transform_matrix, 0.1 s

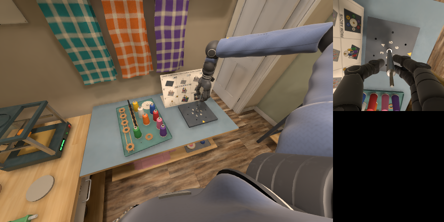R 693 -501 187, 0 0 -100, -99 -12 0, 19, tips 0 -21 177, 15 19 178, -15 20 178. Base. Camera 132 -34 763, 65 -21 -73, -31 -95 0
matrix: 0.117 -0.993 -0.004 0.693 -0.993 -0.117 0.000 -0.501 -0.001 0.004 -1.000 0.187; gripper: 0.019; thumb: 0.000 -0.021 0.177; index: 0.015 0.019 0.178; middle: -0.015 0.020 0.178
base: 0.000 0.000 0.000

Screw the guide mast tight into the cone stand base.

matrix: 0.518 -0.855 -0.004 0.693 -0.855 -0.518 0.000 -0.500 -0.002 0.004 -1.000 0.187; thumb: 0.000 -0.022 0.177; index: 0.015 0.020 0.178; middle: -0.015 0.021 0.178
